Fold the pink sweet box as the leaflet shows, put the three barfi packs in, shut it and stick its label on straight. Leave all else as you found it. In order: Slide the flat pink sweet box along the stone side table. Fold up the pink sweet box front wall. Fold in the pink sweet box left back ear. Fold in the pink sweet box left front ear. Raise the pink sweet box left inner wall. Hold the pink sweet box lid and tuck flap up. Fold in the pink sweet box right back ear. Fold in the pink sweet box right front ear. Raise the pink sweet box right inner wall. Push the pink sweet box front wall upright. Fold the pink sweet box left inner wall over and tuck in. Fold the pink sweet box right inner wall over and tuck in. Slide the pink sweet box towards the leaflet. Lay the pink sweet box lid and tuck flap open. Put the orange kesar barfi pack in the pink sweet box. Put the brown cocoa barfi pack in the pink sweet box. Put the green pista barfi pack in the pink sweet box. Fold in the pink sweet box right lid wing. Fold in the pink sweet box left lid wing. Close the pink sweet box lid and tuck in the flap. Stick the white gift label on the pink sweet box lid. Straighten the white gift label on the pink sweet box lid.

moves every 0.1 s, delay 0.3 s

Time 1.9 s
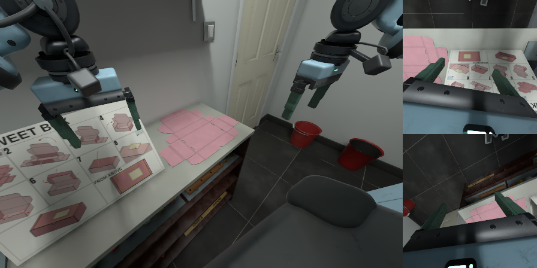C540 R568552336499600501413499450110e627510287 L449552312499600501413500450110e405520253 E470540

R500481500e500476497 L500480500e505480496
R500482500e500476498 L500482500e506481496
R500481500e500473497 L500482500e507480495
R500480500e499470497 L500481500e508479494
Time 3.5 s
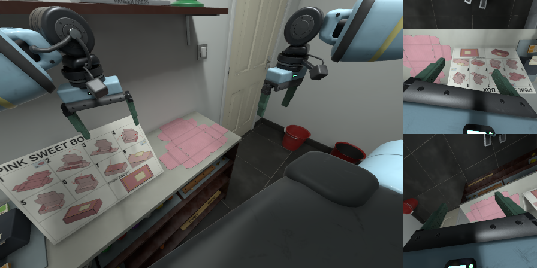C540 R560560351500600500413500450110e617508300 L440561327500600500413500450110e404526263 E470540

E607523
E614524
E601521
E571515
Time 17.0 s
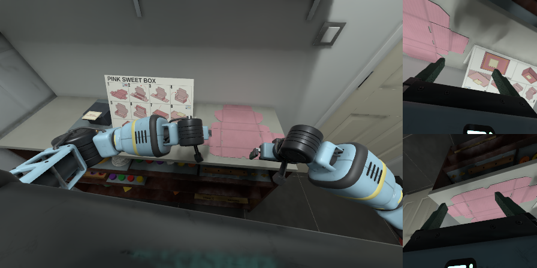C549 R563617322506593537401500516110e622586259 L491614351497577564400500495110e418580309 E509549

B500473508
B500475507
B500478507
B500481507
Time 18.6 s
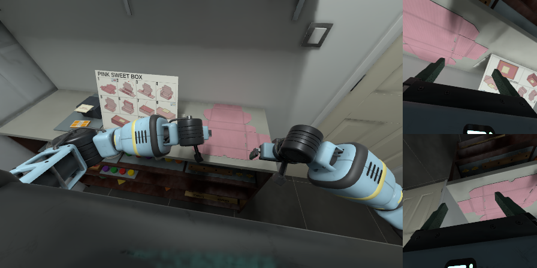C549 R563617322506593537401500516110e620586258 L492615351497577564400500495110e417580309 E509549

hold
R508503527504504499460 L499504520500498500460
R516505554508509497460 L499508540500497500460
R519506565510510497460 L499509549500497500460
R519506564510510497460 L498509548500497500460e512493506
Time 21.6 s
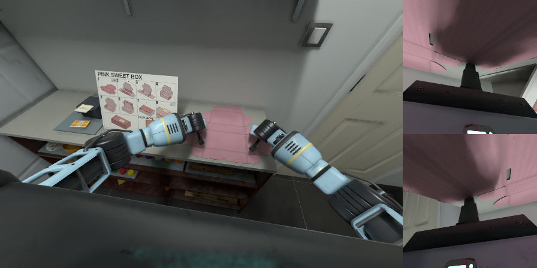C549 R579642373529576558411500545000e599593273 L489643387490576564401500485000e433585309 E509549

R494504462 L493504462e482508491
R496503476 L496504475
R499504491
hold
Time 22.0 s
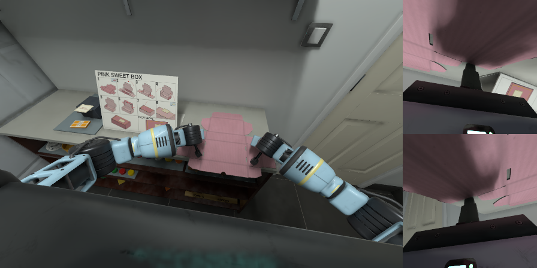C549 R576642354529576558411500545000e609597261 L486643369491576565401500485000e420589305 E509549

hold
R500485501499499500540 L500484501
R499468501499497498540 L501464502499501500500
R495462492501491493540 L503451500501504498500e489480509
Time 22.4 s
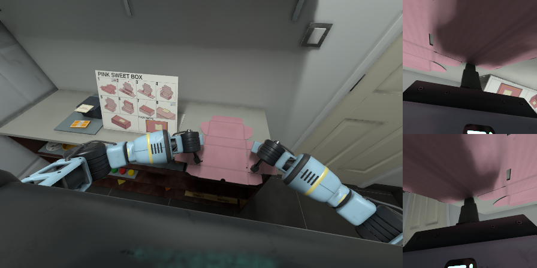C549 R575642350530576558411500545000e610597260 L485643365490576564401500485000e419589304 E509549

R489474478501484488540 L504453491501507496500e484481506
R485481469501480484531 L504453484502508495500e481484502
R483484464501477482500 L506452482503509494500e481484501
R482486462501476481500 L506454482503510494500e482484501
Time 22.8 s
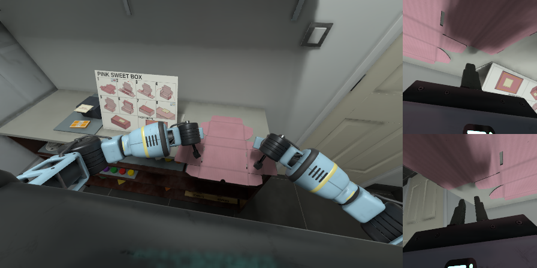C549 R573630347529574561407507536036e614593259 L486627364495576565401502489000e415583307 E509549

R481487462501476481500 L506454482503511494500e484484501
R480489464502476481500 L506452481503511494500e486483501
R480492465502476481500 L506455482503510495500e489484501
R479497469501477480500 L503474489502506497500
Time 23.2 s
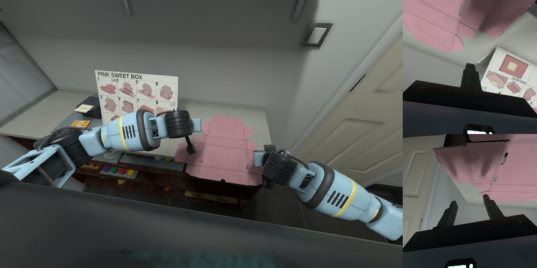C549 R565622331524565572405533503059e621589254 L489606357511573568401512504000e407575307 E509549

R479502472501477479500 L501492497
R477508475502477478500e498502502
R477512478503479478500e495504504
R476517480503479478500e491508505
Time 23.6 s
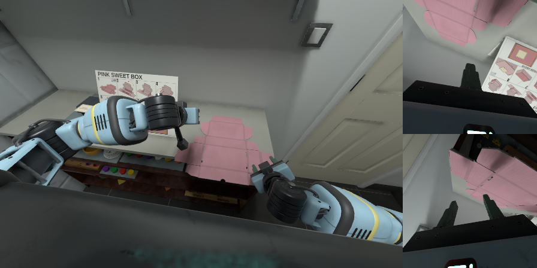C549 R558619318516557580421556476059e623588252 L491591351523569568403517516000e403571308 E509549

R476521482503479478500e490509505
R476523483503479478500e488510507
R478520484503481479500e488508508
R486513490502488487500
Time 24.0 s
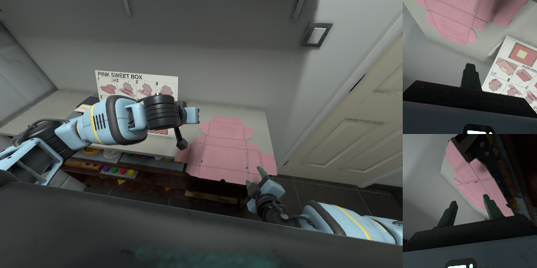C549 R546626307504549587461581456059e620591254 L490591351524569568403517516000e403571308 E509549

hold
hold
hold
R500500500
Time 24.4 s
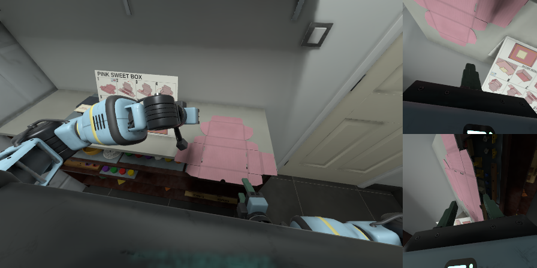C549 R538632301496546589493589454059e617593256 L491591351524569568403517516000e403571308 E509549

L500500500
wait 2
R501510506512501498475
R501519512524501496500
R500520514525500496500e483518498
R501515517521499496500e484512503
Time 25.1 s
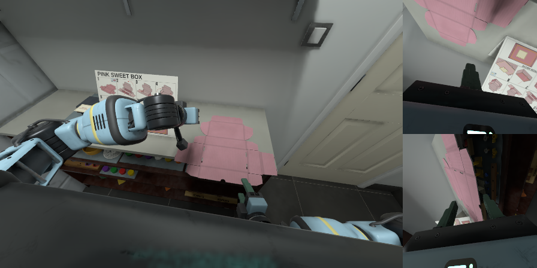C549 R538632302496543590492590456059e616594255 L491591351524569568403517516000e403571308 E509549

R503510522515500497500e488506506
R504507525509500499500
R504503528505500499500
R505502529503500499500
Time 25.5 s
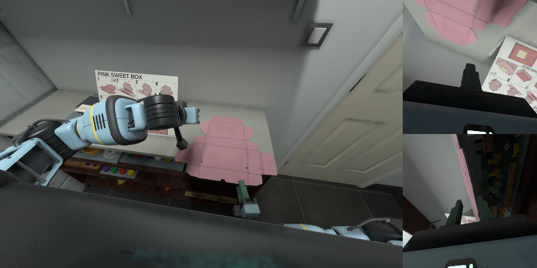C549 R539640309498511599498599489034e609600256 L491591351523569568403517516000e403571308 E509549

R505502529503500500500
R505502526503500500500e495496510
R503501516
R501500506
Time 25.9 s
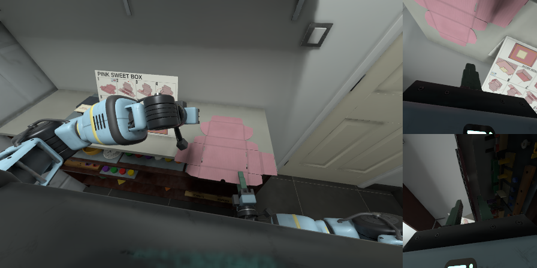C549 R541642321499502600500600498034e607600259 L491591351523569568403517516000e403571308 E509549

hold
hold
R500500500500500500465
hold
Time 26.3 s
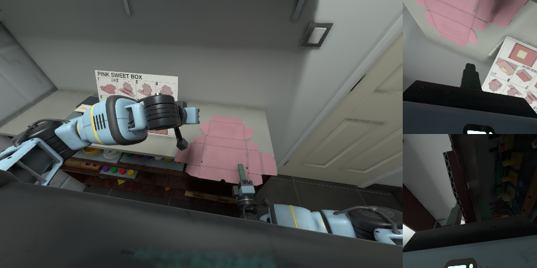C549 R542642327499500600500600500034e606599261 L491591351524569568403517516000e403571308 E509549

hold
hold
hold
hold
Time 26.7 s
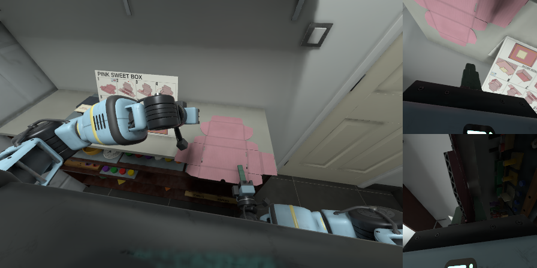C549 R542642327499500600500600500004e606599261 L491591351524569568403517516000e403571308 E509549

R500498498498500500500
R499488493489500502500
R498476487479501504500
R497471482473500504500e525473503
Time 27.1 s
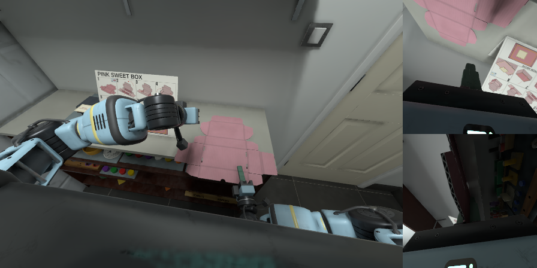C549 R542642327499500600500600499003e606599261 L491591351524569568403517516000e403571308 E509549

R497471478470499505500e521470506
R496473477470500505500e516472508
R496476477469500505500e511476508
R496481477469500505500e507480507
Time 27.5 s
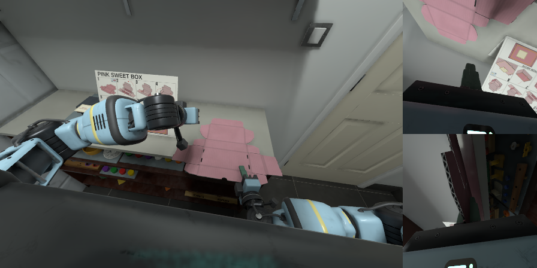C549 R541632321498533595494594467003e614591261 L491591351524569568403517516000e403571308 E509549

R496485477469500505500e504484507
R497492485470500505500e502484508
R499501495468500505500
R503508513467500504500
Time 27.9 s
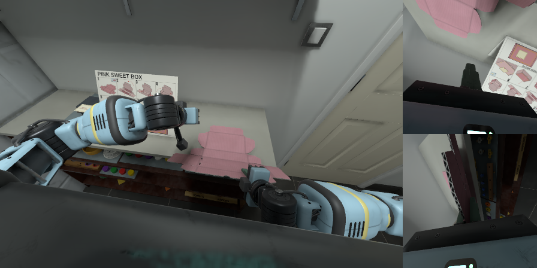C549 R539621309493573568488567426003e620579265 L491591351524569568403517516000e403571308 E509549

R505515529467500505500
R505514527477501504500
hold
R500499494507500498500
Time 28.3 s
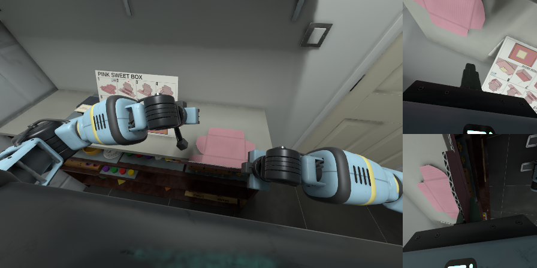C548 R540622315487595528486526405003e619572271 L491591351523569568403517516000e404571308 E509549

R497491478521500496500
R497490479528501495500
R499494491530501495500
R501502504530500495500
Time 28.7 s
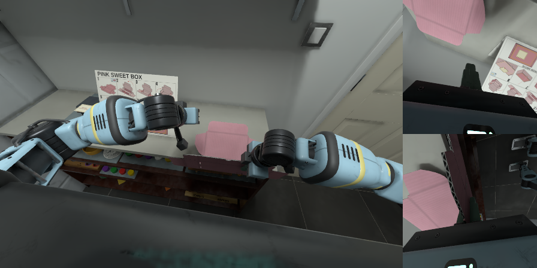C549 R540621313488593535486533407003e620572269 L491591351524569568403517516000e403571308 E509549

R501509511529500495500
R502516514529500496500
R503520516529500496500e494524487
R503524518529500495500e491524489
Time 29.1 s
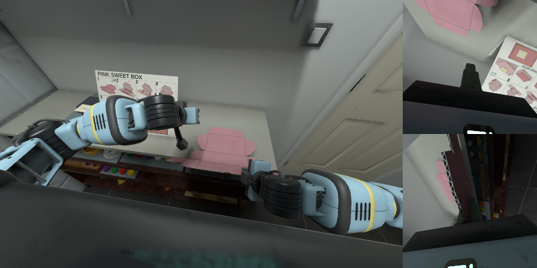C549 R540622313494569572489571430003e620581264 L491591351524569568403517516000e403571308 E509549

R503527520530499495500e486526490
R503530519530499495500e481527492
R502532515528499495500e475528495
R501526510523499496500e476523498
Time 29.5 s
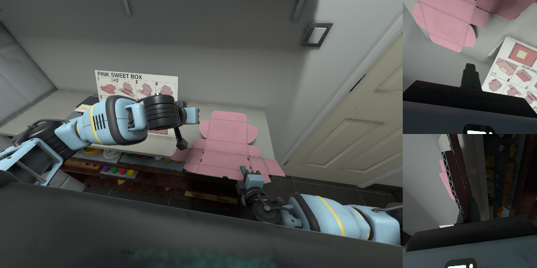C549 R541632321498532595494595468003e616592259 L491591351524569568403517516000e403571308 E509549

R500514504512500498500
R500504501503500500500
hold
hold
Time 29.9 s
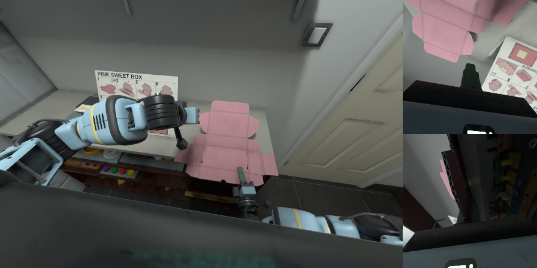C549 R542642325498500600500600500003e607601257 L491591350523569568403517516000e403571308 E509549

R500500500500500500512
hold
hold
hold
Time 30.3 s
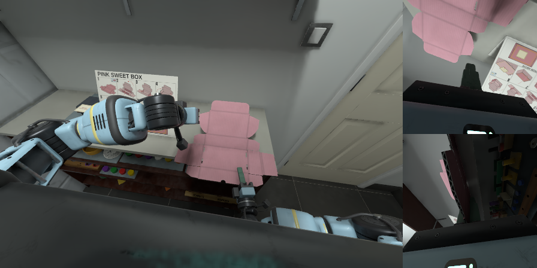C549 R542643326498500600500600500006e607601257 L491591351524569568403517516000e403571308 E509549

R499500494
R497500479
R496500472
R497500483
